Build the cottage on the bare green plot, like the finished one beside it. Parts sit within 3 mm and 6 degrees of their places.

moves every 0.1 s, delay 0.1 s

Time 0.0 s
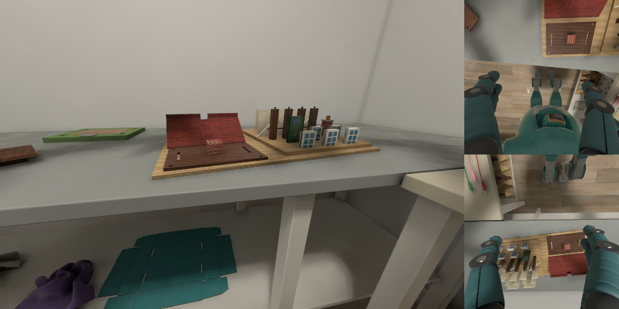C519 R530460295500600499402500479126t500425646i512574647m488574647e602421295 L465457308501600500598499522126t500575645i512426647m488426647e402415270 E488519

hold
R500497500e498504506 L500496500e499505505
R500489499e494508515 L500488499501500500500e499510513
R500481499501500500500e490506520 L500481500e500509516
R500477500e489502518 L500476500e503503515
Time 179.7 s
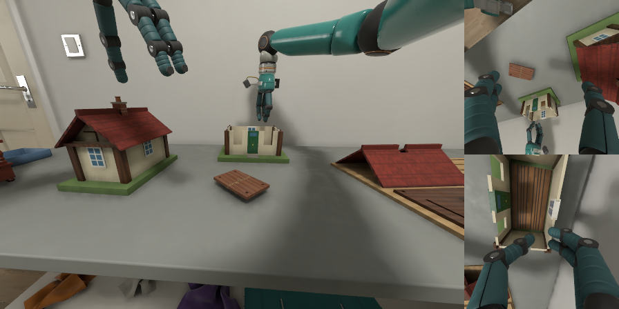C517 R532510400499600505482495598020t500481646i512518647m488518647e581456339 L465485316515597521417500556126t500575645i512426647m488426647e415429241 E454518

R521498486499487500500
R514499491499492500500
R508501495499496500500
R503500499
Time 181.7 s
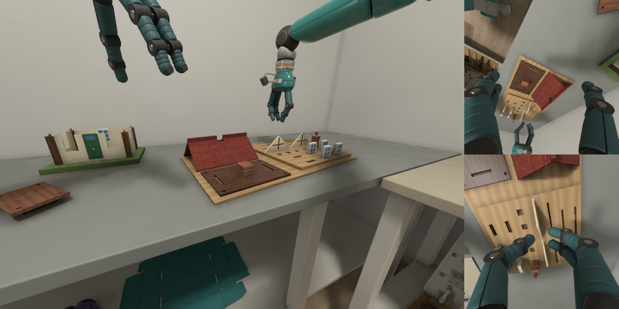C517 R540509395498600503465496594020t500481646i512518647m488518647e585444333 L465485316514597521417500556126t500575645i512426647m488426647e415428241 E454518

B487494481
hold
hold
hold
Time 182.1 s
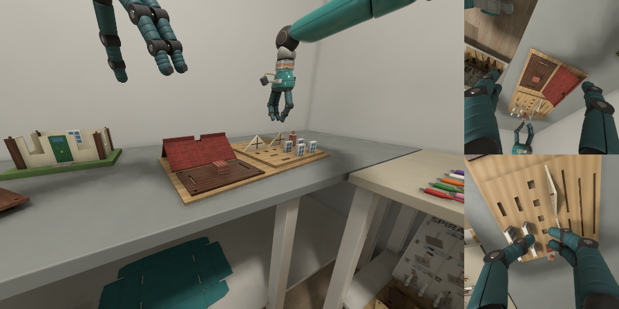C517 R540509395498600503465496594020t500481646i512518647m488518647e585444333 L465485316514597521417500556126t500575645i512426647m488426647e416428241 E454518

hold
hold
hold
hold
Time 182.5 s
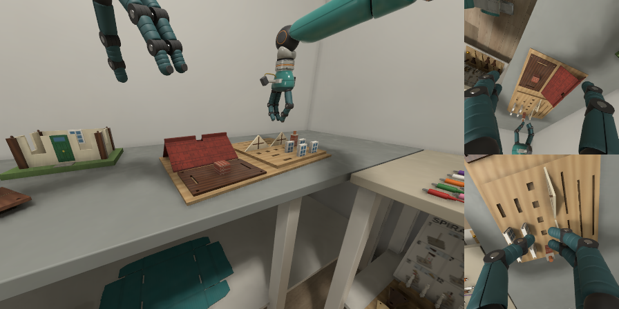C517 R540509395498600503465496594020t500481646i512518647m488518647e585444333 L465485316514597521417500556126t500575645i512426647m488426647e415428241 E454518

R505506496500497500500
R512514491500492500500
R519523485500488500500
R522529482499486500500
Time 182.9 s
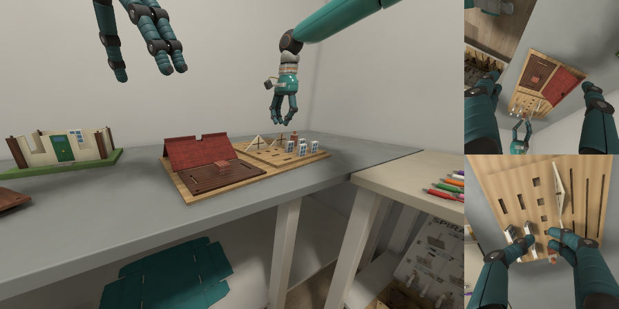C517 R545515391498600503455496589020t500481646i512518647m488518647e585436329 L465485316514597521417500556126t500575645i512426647m488426647e415428241 E454518

R517528487499489500500
R509522493500494501500
R503512497
hold
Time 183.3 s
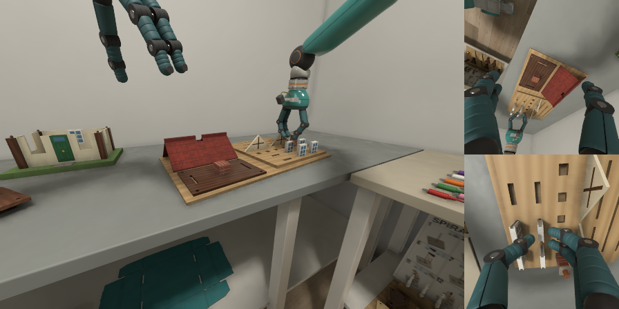C517 R550525387497600503446496584020t500481646i512518647m488518647e586433327 L465485316514597521417500556126t500575645i512426647m488426647e415428241 E454518

R500500500
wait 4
R500505500
R500511500
R501513501499500499500
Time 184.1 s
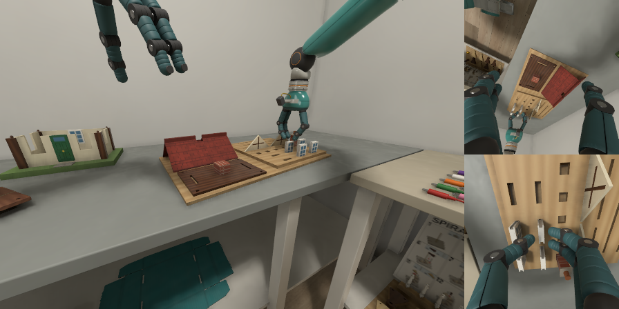C517 R550526387497600503446496584020t500481646i512518647m488518647e586435328 L465485316514597521417500556126t500575645i512426647m488426647e415428241 E454518

R500511501
R500507500
hold
hold
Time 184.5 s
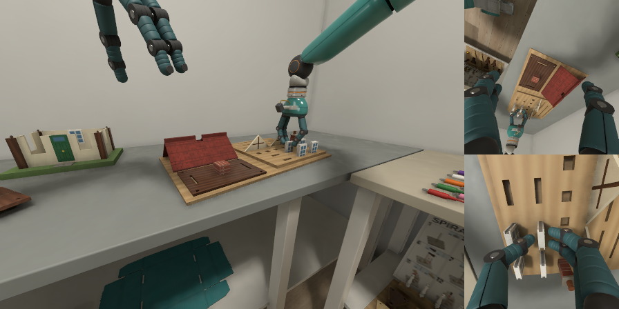C517 R550530387498600502446498584020t500481646i512518647m488518647e586437329 L465485316514597521417500556126t500575645i512426647m488426647e415428241 E454518

Rt500505500i500495500m500495500
Rt500506500i500494500m500494500
Rt500506500i500494500m500494500
Rt500506500i500494500m500494500
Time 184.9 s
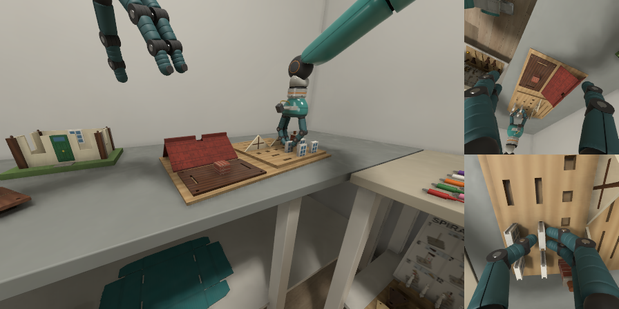C517 R550530387498600502446497584010t500486646i512513647m488513647e586437329 L465485316514597521417500556126t500575645i512426647m488426647e415428241 E454518

Rt500506500i500494500m500494500
Rt500502499i500498499m500498499
Rt500505498i500496498m500496498
Rt500508496i500494497m500494497
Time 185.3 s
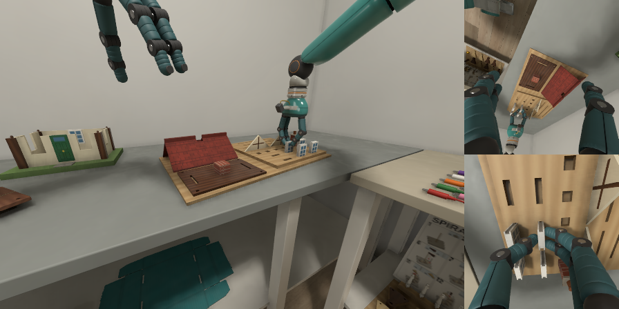C517 R550530387498600502446497584007t500487646i512512647m488511647e586437329 L465485316514597521417500556126t500575645i512426647m488426647e415428241 E454518

hold
Ri500494498m500493498
hold
hold
R500494500
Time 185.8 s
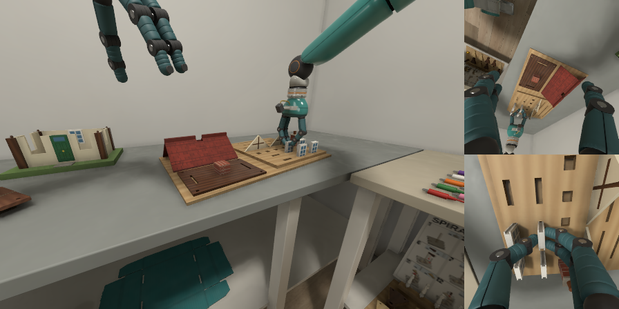C517 R550530387498600502446497584006t500488646i512511647m488511647e586437329 L465485316514597521417500556126t500575645i512426647m488426647e415428241 E454518

R499488500
R496482500500501500500
R491477499500503500500
R480472499500508500500
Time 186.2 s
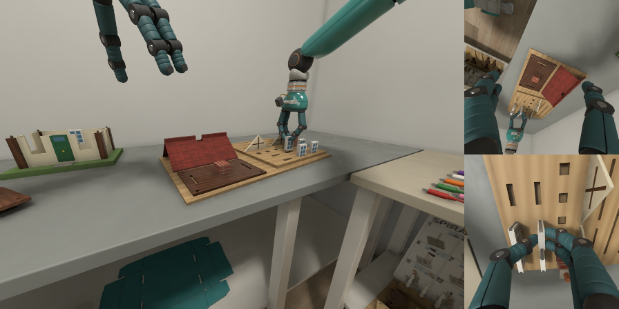C517 R548523387498600502448497585006t500488646i512511647m488511648e586434328 L465485316514597521417500556126t500575645i512426647m488426647e415428241 E454518

R468470498500513500500
R461472497500516500500
R460473497500517500500
R462473497500517500500
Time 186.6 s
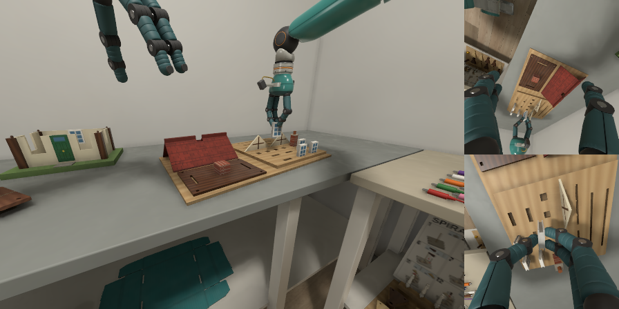C517 R533510386499600502467498595006t500488646i512511647m488511648e585441332 L465485316514597521417500556126t500575645i512426647m488426647e416428241 E454518

R465475498499516500500
R472481498499512500500
R480487498500507500500
R490493499
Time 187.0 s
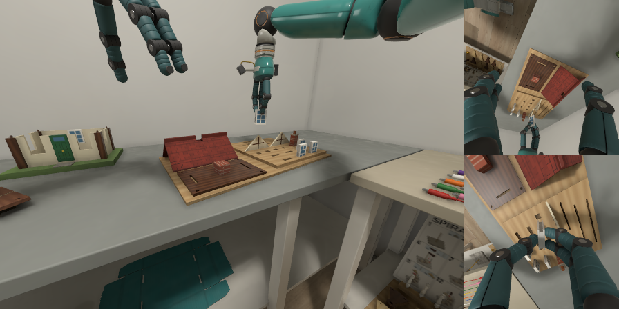C518 R521501385499600502485498599006t500488646i512511647m488511648e580458340 L465485316514597521417500556126t500575645i512426647m488426647e416428241 E454518

R497498499500501500500
hold
hold
B501500501
B505503508
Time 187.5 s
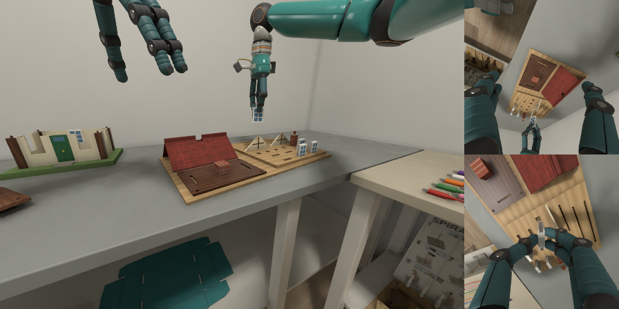C517 R520500384499600502486498599006t500488646i512511647m488511648e579459340 L465485316514597521417500556126t500575645i512426647m488426647e415428241 E454518

B514508520
B524513535
R496501501 B532519548
B539523558
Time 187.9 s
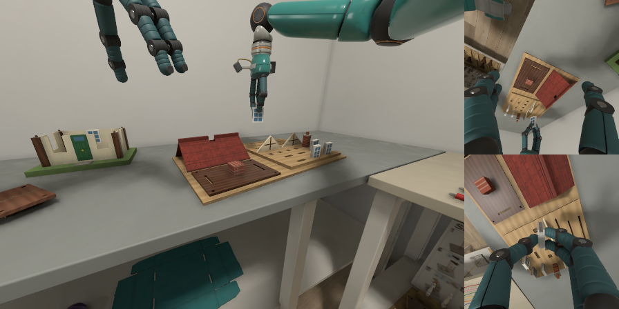C517 R520500384499600502486498599006t500488646i512511647m488511648e573459342 L465485316514597521417500556126t500575645i512426647m488426647e412428240 E454518

B544526565
B546528570
B547529572
B546528570
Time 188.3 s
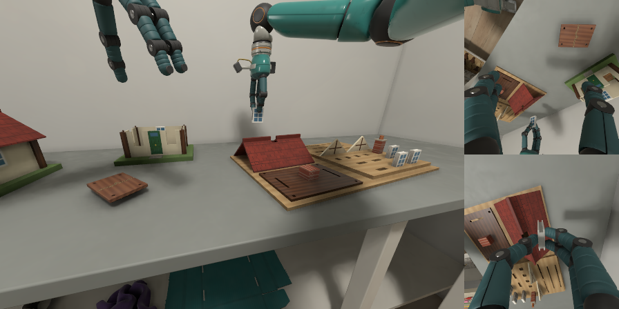C518 R520501384500600502486498599006t500488646i512511647m488511648e572459343 L465485316514597521417500556126t500575645i512426647m488426647e411428239 E454518

B543526564
B538523557
B531519547
B522513534
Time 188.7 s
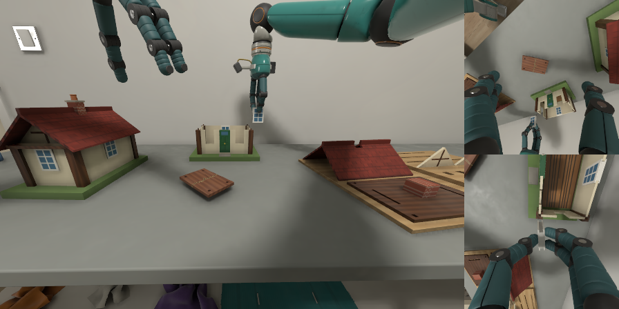C518 R520501384500600502486498599006t500488646i512511647m488511648e575459341 L465485316515597521417500556126t500575645i512426647m488426647e414428240 E454518

B513507520
hold
hold
hold
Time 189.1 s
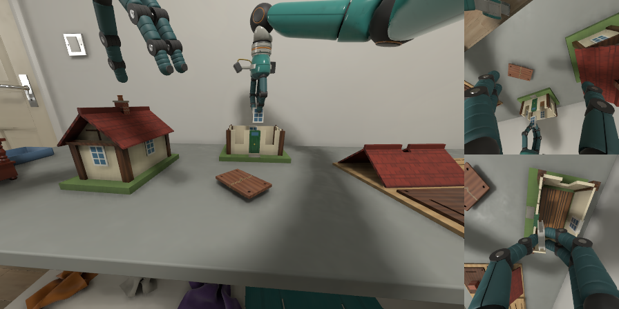C518 R520501384500600502486498599006t500488646i512511647m488511648e579459340 L465485316515597521417500556126t500575645i512426647m488426647e416428241 E454518

hold
Rm500493497
hold
hold
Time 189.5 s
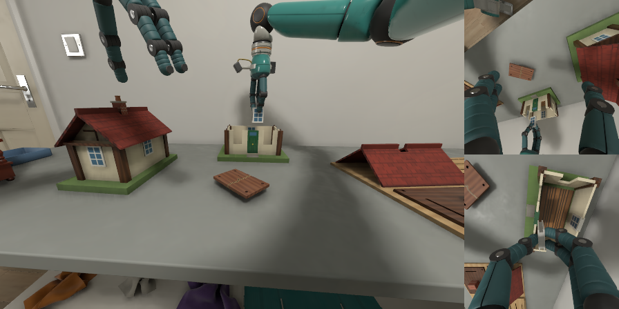C517 R520501384500600502486498599006t500488646i512511647m488511647e579459340 L465485316514597521417500556126t500575645i512426647m488426647e416428241 E454518

R491500499500503500500
R480500497501506500500
R467500496501510500500e475511512
R460502495501513499500e469508513
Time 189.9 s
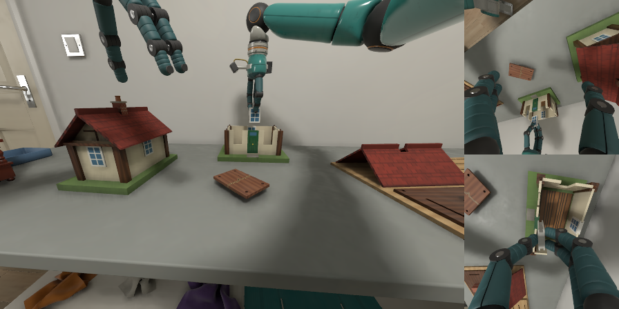C517 R514501384500600503492497600006t500488646i512511647m488510647e573463343 L465485316514597521417500556126t500575645i512426647m488426647e415428241 E454518

R469508496501510499500e476503509
R484514497e489504504
R494508499501502501500
hold
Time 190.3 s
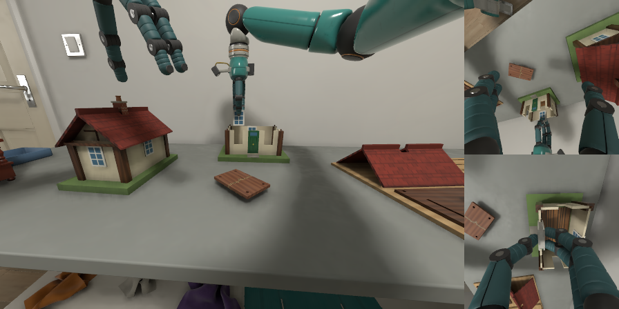C517 R503504382502600504504496600006t500488646i512511647m488510647e566464346 L465485316514597521417500556126t500575645i512426647m488426647e415429241 E454518

hold
hold
hold
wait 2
R501502501499499500500
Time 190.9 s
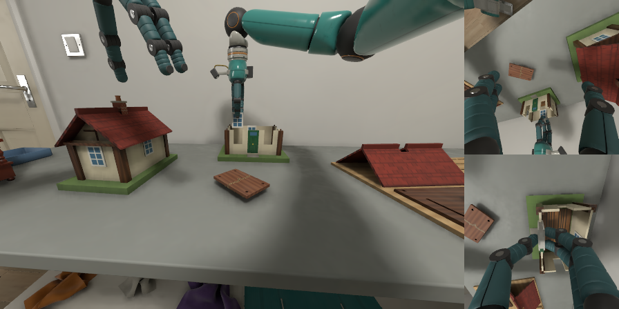C517 R503504382501600504504496600006t500488646i512511647m488510647e566464346 L465485316514597521417500556126t500575645i512426647m488426647e415428241 E454518

R502504501
R502506501
R501505501
R500505500
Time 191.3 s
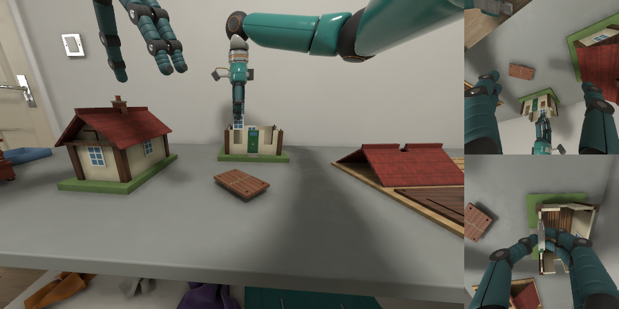C517 R503506382501600503504497600006t500488646i512511647m488510647e567465346 L465485316514597521417500556126t500575645i512426647m488426647e415428241 E454518

R499505500
R500504500
hold
hold
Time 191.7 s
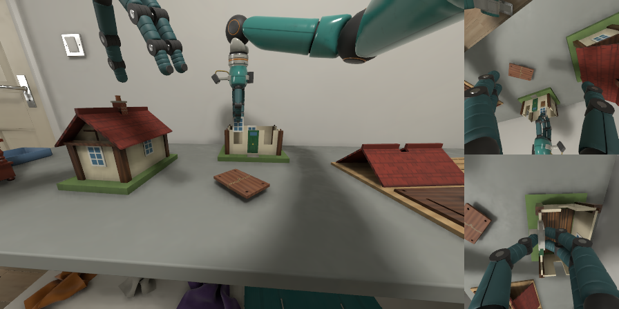C517 R503508382501600503504497600006t500488646i512511647m488510647e567465346 L465485316514597521417500556126t500575645i512426647m488426647e415428241 E454518

hold
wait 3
R500508500
R499516500
R499521500
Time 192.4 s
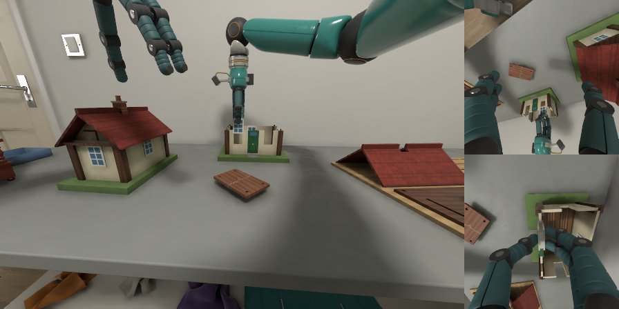C517 R503511382501600503504497600006t500488646i512511647m488510647e567466345 L465485316514597521417500556126t500575645i512426647m488426647e415428241 E454518

R500522500
R500517500
R500510500t500506498i500495498m500495498
R499504500t500502499i500498499m500498499
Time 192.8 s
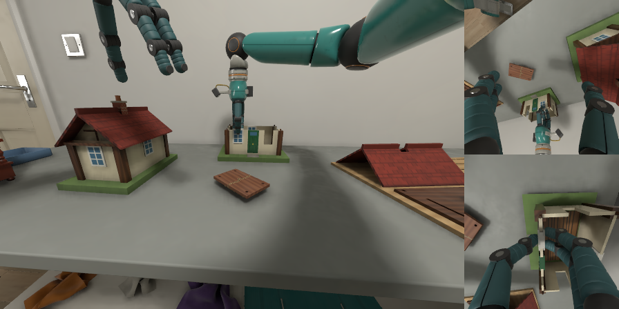C517 R503519382501600503504497600006t500488646i512511647m488511647e568469345 L465485316514597521417500556126t500575645i512426647m488426647e415428241 E454518

Rt500499500i500501500m500501500
Rt500498500i500502500m500502500
Rt500497500i500504500m500503500
Rt500496500i500505500m500504500
Rt500495500i500505500m500506500
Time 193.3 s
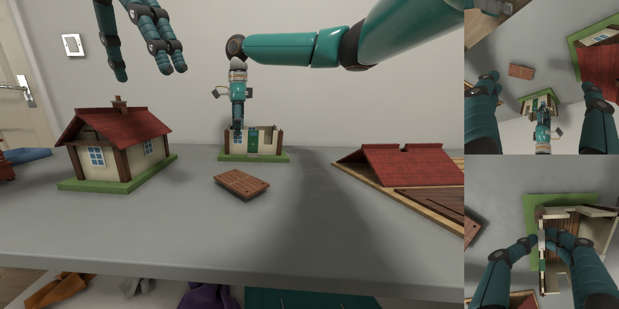C517 R503519382501600503504497600012t500485646i512514647m488513647e568469345 L465485316514597521417500556126t500575645i512426647m488426647e415428241 E454518

Rm500505499
Rm500503499
hold
Ri500500499
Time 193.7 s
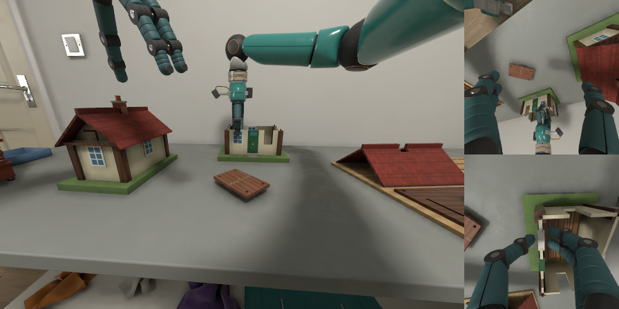C517 R503519382501600503504497600020t500481646i512518646m488518646e568469345 L465485316514597521417500556126t500575645i512426647m488426647e415428241 E454518

Rt500500499
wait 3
R501491500
R503481502500499499500
R513477510500495495500
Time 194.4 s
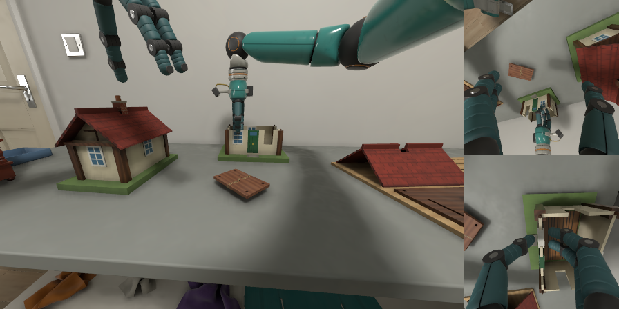C517 R503515383501600503503497600020t500481645i512518646m488518646e568468345 L465485316514597521417500556126t500575645i512426647m488426647e415428241 E454518

R524479519500491490500
R531487524500489488500
R534495526501488487500
R536498527502487487500
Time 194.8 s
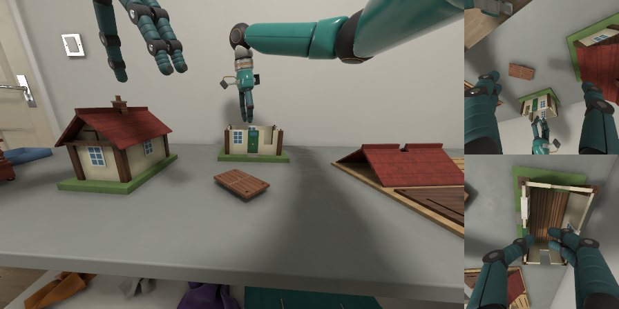C517 R516509393517598505486497599021t500481645i512518646m488518646e566465346 L465485316514597521417500556126t500575645i512426647m488426647e415428241 E454518

R536498526502487487500
R535498526503488487500
R533499525504488487500
R525500519503491490500
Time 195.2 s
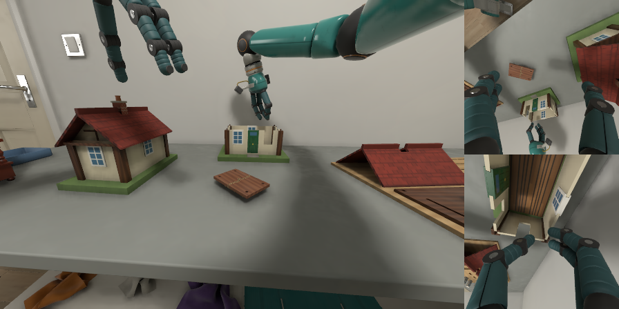C517 R532508405533593514467497595021t500481645i512518646m488518646e567463346 L465485316514597521417500556126t500575645i512426647m488426647e415428241 E454518

R517500512502494494500
R509499506502497497500
hold
hold
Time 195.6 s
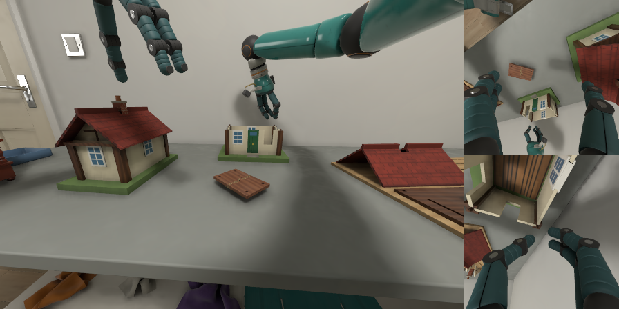C517 R537508408538591518462497593021t500481645i512518646m488518646e568463345 L465485316514597521417500556126t500575645i512426647m488426647e415428241 E454518

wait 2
B499500499
B494497493
B484492482
B473488469
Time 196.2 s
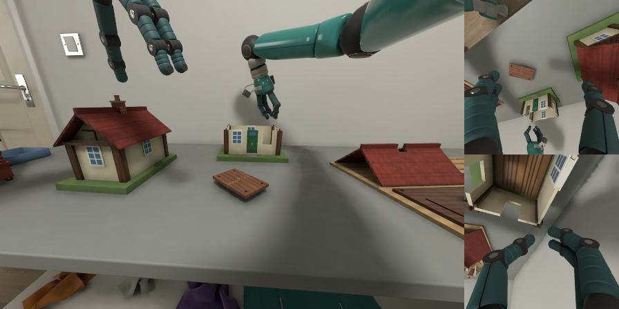C518 R537508408538590518462497593021t500481645i512518646m488518646e571463344 L465485316515597521417501556126t500575645i512426647m488426647e418428242 E454518

B463484457
B454480447
B448477440
B444476436
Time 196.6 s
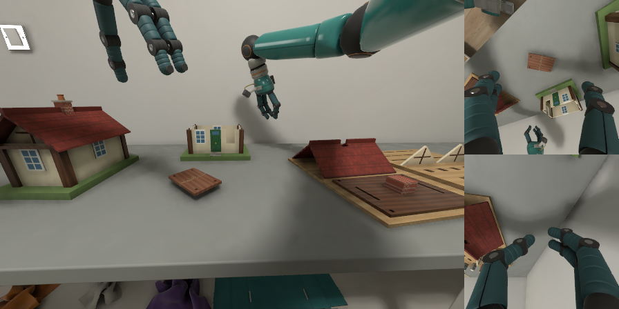C518 R537508408538591518462497593021t500481645i512518646m488518646e575463343 L465485316515597521417500556126t500575645i512426647m488426647e420428243 E454518

B442476433
B442477433
B445478437
B450479443
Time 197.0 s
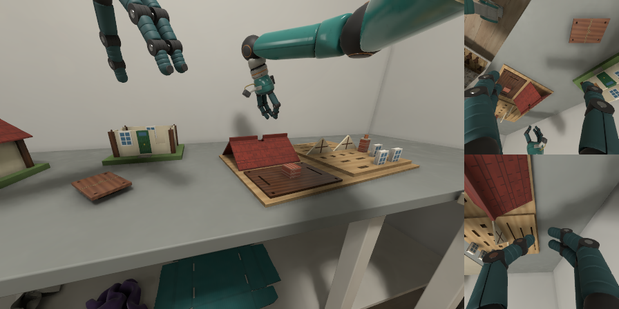C518 R537508408538591518462497593021t500481645i512518646m488518646e574463343 L465485316514597521417500556126t500575645i512426647m488426647e419428242 E454518

B458482451
B467486461
B477490472
B488494485
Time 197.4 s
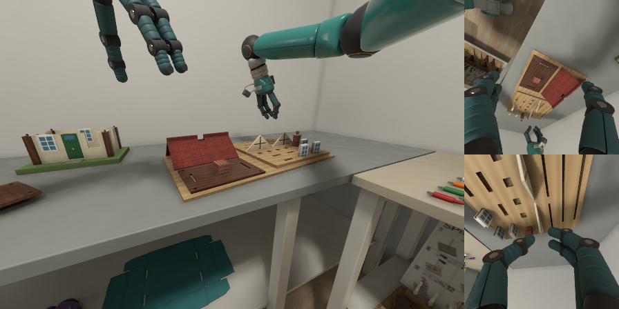C517 R537508408537591519462497593021t500481645i512518646m488518646e569463345 L465485316514597521417500556126t500575645i512426647m488426647e416428242 E454518

hold
hold
hold
hold
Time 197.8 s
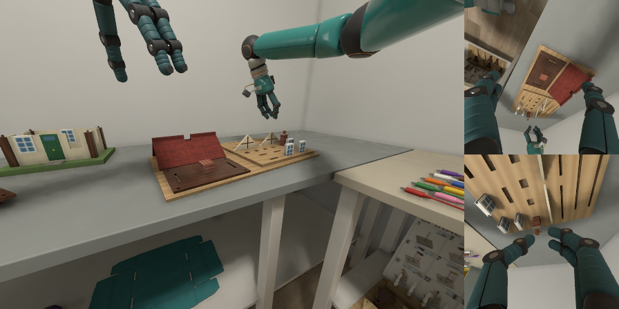C518 R537508408538591518462497593021t500481645i512518646m488518646e568463345 L465485316514597521417500556126t500575645i512426647m488426647e416428241 E454518

hold
hold
hold
R505504496501498498500
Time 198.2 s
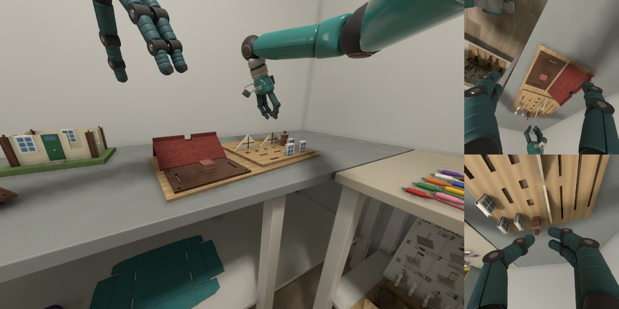C517 R537508408538591518462497593021t500481645i512518646m488518646e568463345 L465485316514597521417500556126t500575645i512426647m488426647e415428241 E454518

R513509491502495496500
R522515485503492493500
R528520481504490491500
R529526480505490491500
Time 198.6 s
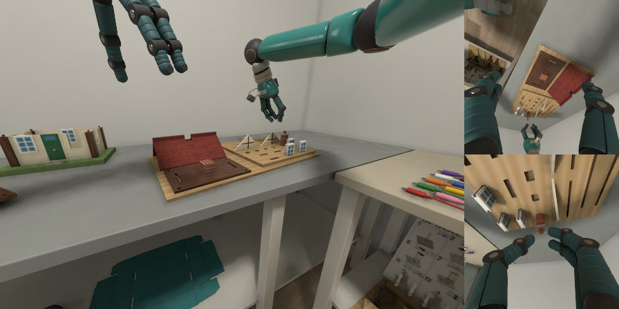C517 R544513403543586526454497589021t500481645i512518646m488518646e578458340 L465485316514597521417500556126t500575645i512426647m488426647e415428241 E454518

R525529482504491492500
R515526489502494495500
R506520495
R501511499
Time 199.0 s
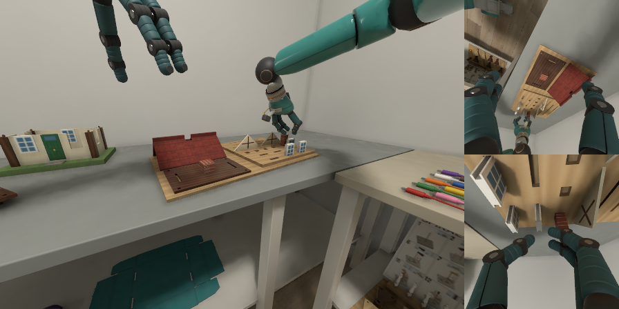C517 R553524397548580535444497583021t500480645i512518646m488518646e584454337 L465485316514597521417500556126t500575645i512426647m488426647e415428241 E454518

R500504500500500500500
hold
hold
hold
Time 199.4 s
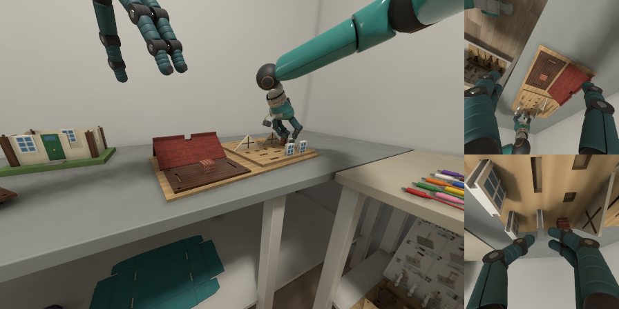C517 R553526397548580535444497583021t500480645i512518646m488518646e583454337 L465485316514597521417500556126t500575645i512426647m488426647e415428241 E454518

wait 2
R500505499
R500510499
R500513500
R500511500
